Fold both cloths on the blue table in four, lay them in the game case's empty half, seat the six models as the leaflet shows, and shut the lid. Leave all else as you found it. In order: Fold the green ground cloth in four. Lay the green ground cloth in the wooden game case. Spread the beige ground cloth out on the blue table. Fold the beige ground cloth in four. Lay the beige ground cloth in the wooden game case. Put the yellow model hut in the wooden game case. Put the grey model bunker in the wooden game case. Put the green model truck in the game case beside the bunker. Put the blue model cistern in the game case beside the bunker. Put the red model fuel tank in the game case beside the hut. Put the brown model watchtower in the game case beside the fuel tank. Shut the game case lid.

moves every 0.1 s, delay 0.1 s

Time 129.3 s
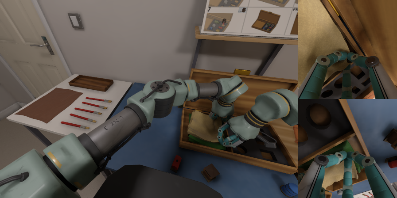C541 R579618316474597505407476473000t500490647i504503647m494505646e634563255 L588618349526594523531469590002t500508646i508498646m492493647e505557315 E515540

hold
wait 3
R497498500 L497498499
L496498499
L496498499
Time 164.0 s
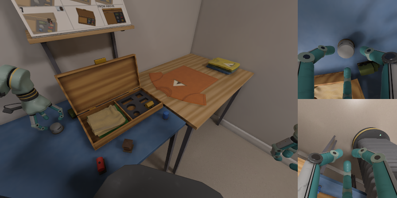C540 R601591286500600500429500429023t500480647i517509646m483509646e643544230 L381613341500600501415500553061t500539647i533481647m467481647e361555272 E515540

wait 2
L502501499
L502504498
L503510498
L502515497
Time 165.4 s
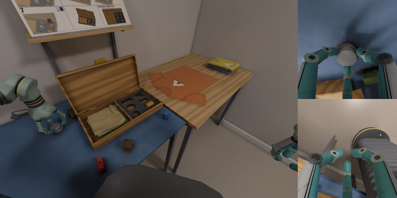C540 R601591286500600500429500429023t500480647i517509646m483509646e642544230 L382621340500600501415500553044t500529648i526485647m475485648e361556273 E515540

L500502499t500491497i489506496m511507496
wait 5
L500500499
L500497499
L501491498
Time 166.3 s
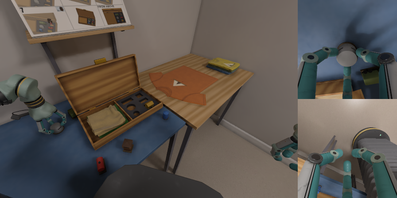C540 R601591286500600500429500429023t500480647i517509646m483509646e642544230 L382622340500600501415500553043t500529646i526485646m475485646e361556273 E515540

L505481498500501500500
L512471496500502500500
L524465494500504500500
L537464492500506500500
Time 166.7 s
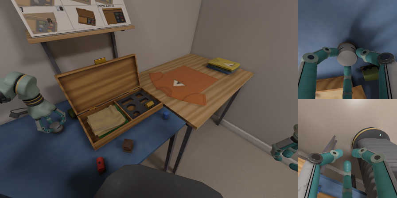C540 R602590286500600500429500429023t500480647i517509646m483509646e643544230 L383618340500600500415500553043t500529646i526485646m475486647e361555273 E515540

L549469491500508500500
L559477492500509500500e508494523
L564486497500509500500e514493532
Re500498500 L566492505500509500500e519491542
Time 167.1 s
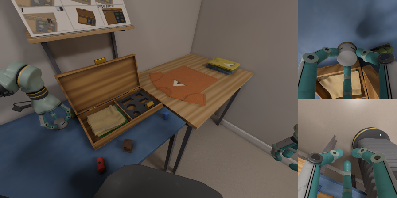C540 R601591286500600500429500429023t500480647i517509646m483509646e642544230 L397608338500600500420500560043t500529646i526485646m475486647e362554276 E515540

L566497516500510500500
L564498526500510500500
L563498532500510500500
L563498536500510500500
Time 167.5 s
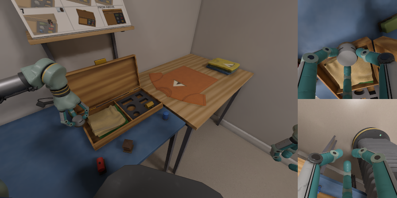C540 R601591286500600500429500429023t500480647i517509646m483509646e642544230 L417607342500600500426499568043t500529646i526485646m475486647e369552291 E515540

L563498538500510500500
L563498538500510499500
L562498538500510499500
L562499538500509500500
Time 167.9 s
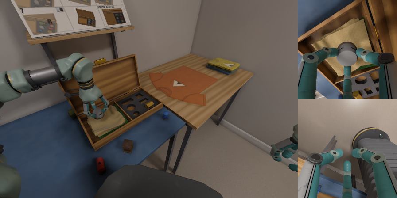C540 R601591286500600500429500429023t500480647i517509646m483509646e642544229 L437607354499600500434500575043t500529646i526485646m475486647e383551309 E515540

L562498538501509500500
L562498538501510500500
L557500535501509500500
L551504531501508500500
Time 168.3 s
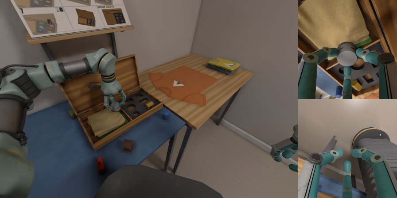C541 R601591286500600500429500429023t500480647i517509646m483509646e642544229 L457607366499600500442500582043t500529646i526485646m475486647e401550323 E515540

L538509524501506500500i490507497m511506496
L526512516
L514513509501502499500
L506511504
